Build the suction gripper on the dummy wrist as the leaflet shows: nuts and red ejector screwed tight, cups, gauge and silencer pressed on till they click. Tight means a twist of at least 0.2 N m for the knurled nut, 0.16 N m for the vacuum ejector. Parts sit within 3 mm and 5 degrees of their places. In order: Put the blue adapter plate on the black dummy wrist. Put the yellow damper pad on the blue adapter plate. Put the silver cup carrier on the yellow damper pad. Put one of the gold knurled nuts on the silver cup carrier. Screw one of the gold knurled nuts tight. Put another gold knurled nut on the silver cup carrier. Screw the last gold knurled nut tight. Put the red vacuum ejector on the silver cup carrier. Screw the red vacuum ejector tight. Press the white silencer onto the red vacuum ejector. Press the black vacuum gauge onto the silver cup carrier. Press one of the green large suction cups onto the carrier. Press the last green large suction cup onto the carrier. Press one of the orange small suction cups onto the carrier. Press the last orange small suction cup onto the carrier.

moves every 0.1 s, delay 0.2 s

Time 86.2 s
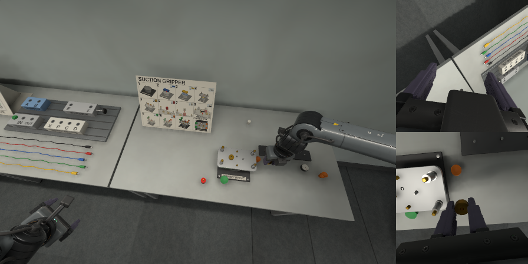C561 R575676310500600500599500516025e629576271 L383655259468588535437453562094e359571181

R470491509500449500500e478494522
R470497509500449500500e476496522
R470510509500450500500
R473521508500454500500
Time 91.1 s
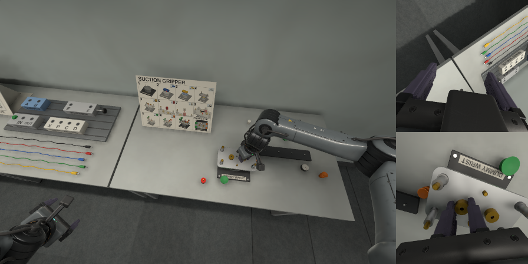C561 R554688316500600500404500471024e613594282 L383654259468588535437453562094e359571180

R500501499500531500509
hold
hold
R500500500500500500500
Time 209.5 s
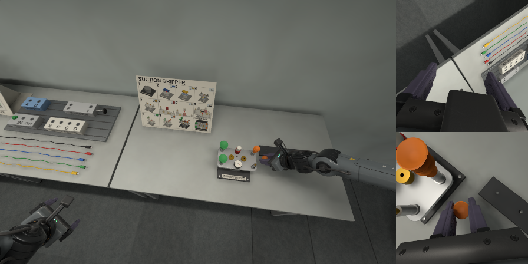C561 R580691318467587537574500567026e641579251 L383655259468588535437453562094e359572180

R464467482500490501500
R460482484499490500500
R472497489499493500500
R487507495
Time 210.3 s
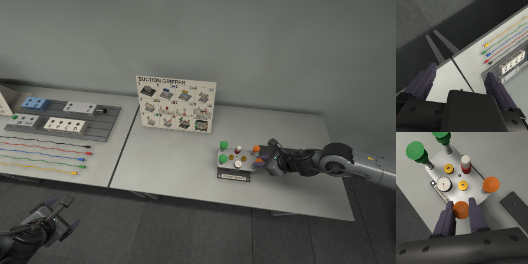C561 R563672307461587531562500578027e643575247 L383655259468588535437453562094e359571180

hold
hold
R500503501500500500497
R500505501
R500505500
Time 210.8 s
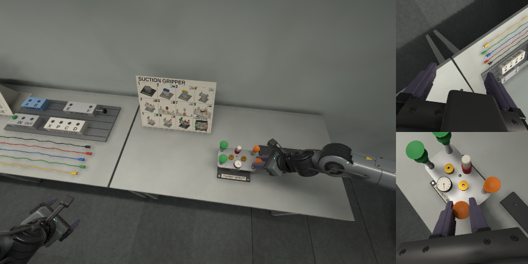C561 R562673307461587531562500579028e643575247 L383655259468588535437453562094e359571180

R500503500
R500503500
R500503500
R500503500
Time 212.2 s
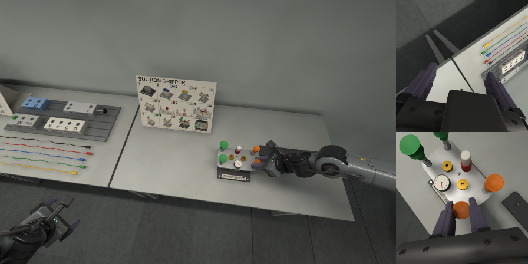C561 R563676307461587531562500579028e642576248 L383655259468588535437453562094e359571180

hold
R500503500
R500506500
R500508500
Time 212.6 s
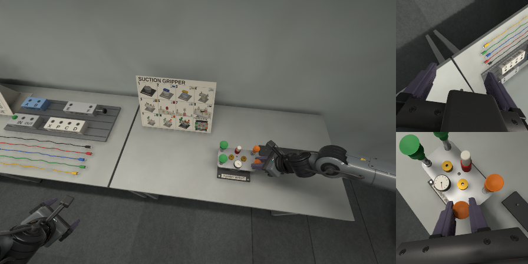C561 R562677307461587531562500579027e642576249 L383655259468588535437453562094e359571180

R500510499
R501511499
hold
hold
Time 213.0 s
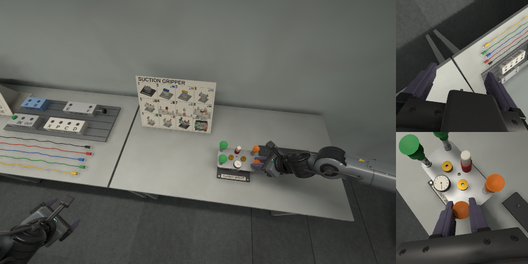C561 R562677307460586532562500579027e642577249 L383655259468588535437453562094e359571180

R500506499
R500502499
R500500499
R500498500
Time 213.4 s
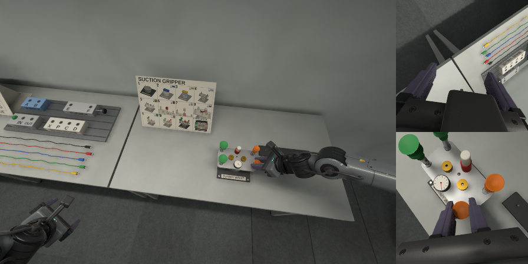C561 R562677307460586531562500579027e642576248 L383655259468588535437453562094e359571180

hold
hold
R500498500500500500513
hold
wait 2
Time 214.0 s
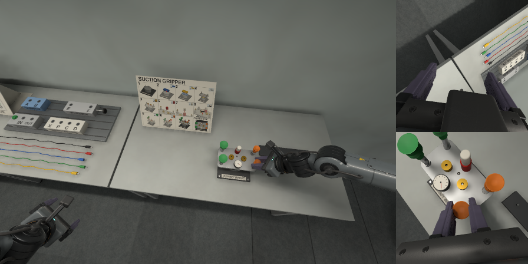C561 R562677307461587531562500579027e642576249 L383654259468588535437453562094e359571180

hold
hold
R500500499
hold
hold
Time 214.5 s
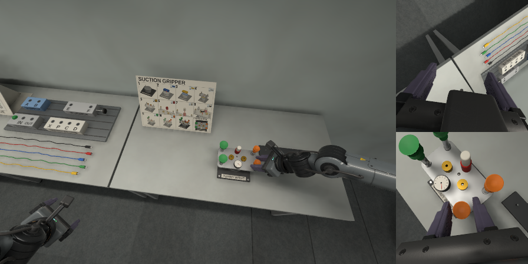C561 R562677307461587531562500579040e642576249 L383655259468588535437453562094e359571180

hold
R500492500
R500483500500500500540
R501476500500500500540
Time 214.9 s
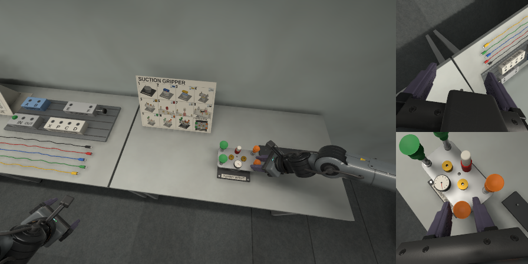C561 R562675307461587531562500579040e642576248 L383655259468588535437453562094e359571180

R500472500500500500540
R500466501500500500540
R500461501500500500540
R500467500500500500528
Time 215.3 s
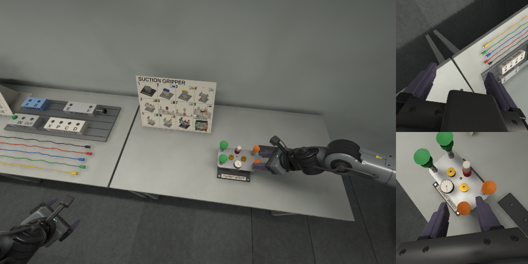C561 R562663307461587531562500579066e644572243 L383655259468588535437453562094e359571180

R500479500
R499489500
R499494501
hold
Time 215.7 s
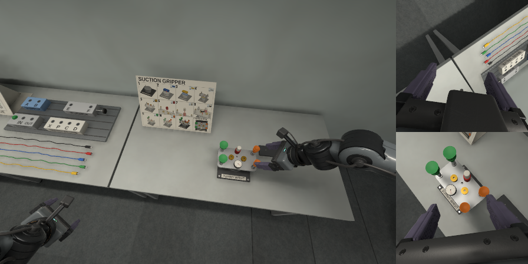C561 R562652307461587531562499579094e645571241 L383655259468588535437453562094e359571180

R500500500
hold
hold
hold
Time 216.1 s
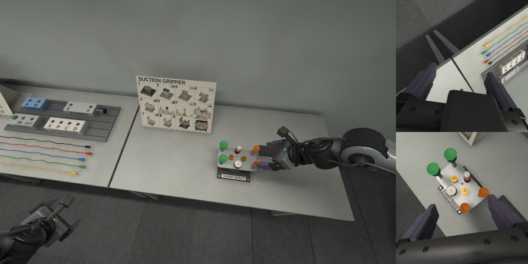C561 R562651307461587531562500579094e645570240 L383655259468588535437453562094e359571180

hold
hold
hold
hold
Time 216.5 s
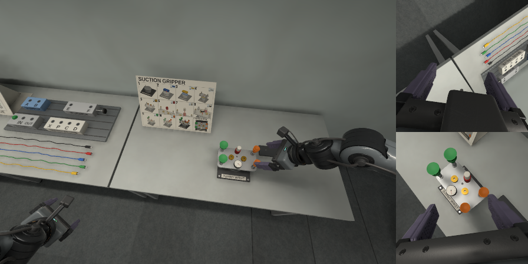C561 R562652307461587531562500579094e645570240 L383655259468588535437453562094e359571180

hold
hold
hold
hold
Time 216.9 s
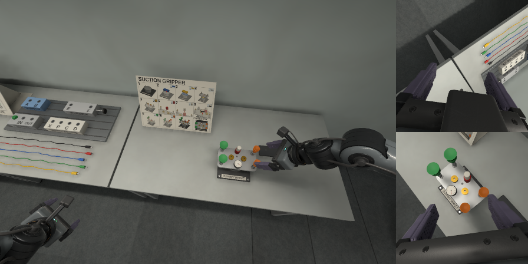C561 R562652307461587531562500579094e645570240 L383655259468588535437453562094e359571180

done
